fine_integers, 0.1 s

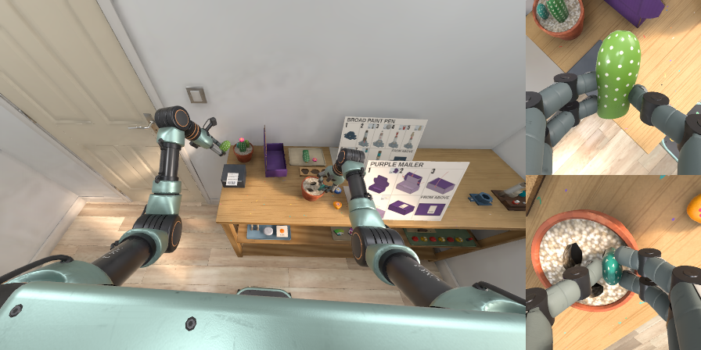R 610 -261 110, 13 13 -98, -72 -67 -18, 9, tips 0 -16 145, 12 9 146, -12 11 146. L 632 208 305, 36 -34 -87, -72 -69 -3, 20, tips 0 20 145, 12 -17 145, -12 -17 145. Base. Head 3 53. Camera 129 5 817, 60 3 -80, 6 -100 0
60966,-26136,10995,-27217,11865,-946,905,0,-1618,14500,1152,913,14571,-1151,1081,14578,63219,20825,30483,26373,-11432,7230,2019,0,2030,14478,1152,-1685,14478,-1152,-1714,14539,0,0,0,559,9237

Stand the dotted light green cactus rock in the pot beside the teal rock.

60890,-26222,10783,-27124,11829,-936,0,0,437,13595,1151,-533,13873,-1151,-868,13579,63219,20797,30513,26371,-11435,7246,533,0,-763,13081,1152,315,13678,-1151,-87,13931,-1,4,2,584,9234
